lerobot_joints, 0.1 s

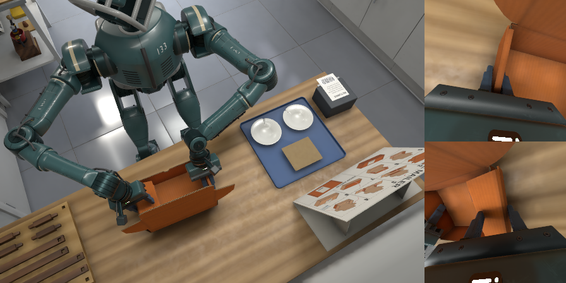R joints 94 43 -92 89 -80 75 -137, 531 -167 73, 9 27 -96, 5 -96 -27, 51. L joints 98 23 -109 99 -115 69 -93, 538 64 22, 48 2 -87, 5 -100 0, 13. Torso joints 261. Base. Camera 910 -34 1121, -44 14 -89, 36 93 -3
{"right_j1.pos": 93.7, "right_j2.pos": 43.0, "right_j3.pos": -92.5, "right_j4.pos": 89.1, "right_j5.pos": -80.0, "right_j6.pos": 74.9, "right_j7.pos": -136.8, "right_grip.pos": 46, "left_j1.pos": 97.7, "left_j2.pos": 22.7, "left_j3.pos": -108.9, "left_j4.pos": 98.8, "left_j5.pos": -115.5, "left_j6.pos": 69.1, "left_j7.pos": -92.9, "left_grip.pos": 12, "t1.pos": 260.5, "forward.pos": 0.0, "left.pos": 0.0, "turn_left.pos": 0.0}

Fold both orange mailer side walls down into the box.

{"right_j1.pos": 94.6, "right_j2.pos": 42.8, "right_j3.pos": -95.6, "right_j4.pos": 94.6, "right_j5.pos": -90.2, "right_j6.pos": 71.5, "right_j7.pos": -129.5, "right_grip.pos": 46, "left_j1.pos": 97.0, "left_j2.pos": 22.8, "left_j3.pos": -109.7, "left_j4.pos": 98.9, "left_j5.pos": -117.2, "left_j6.pos": 68.4, "left_j7.pos": -92.2, "left_grip.pos": 12, "t1.pos": 259.9, "forward.pos": -0.1, "left.pos": 0.0, "turn_left.pos": 0.0}
